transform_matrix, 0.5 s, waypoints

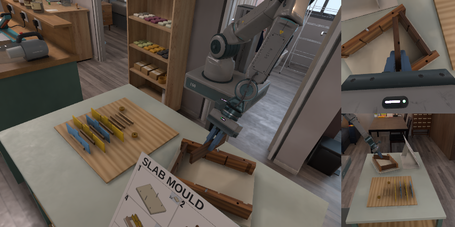R 488 246 938, 54 -9 -83, -16 -99 1, 11. Base. Camera 1005 471 1454, -63 -50 -59, -67 74 9
matrix: 0.825 -0.156 0.543 0.488 -0.127 -0.988 -0.090 0.246 0.551 0.005 -0.835 0.938; gripper: 0.011
base: 0.000 0.000 0.000

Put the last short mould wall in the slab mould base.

matrix: 0.797 0.327 0.508 0.473 0.277 -0.945 0.173 0.399 0.537 0.003 -0.844 0.930; gripper: 0.000
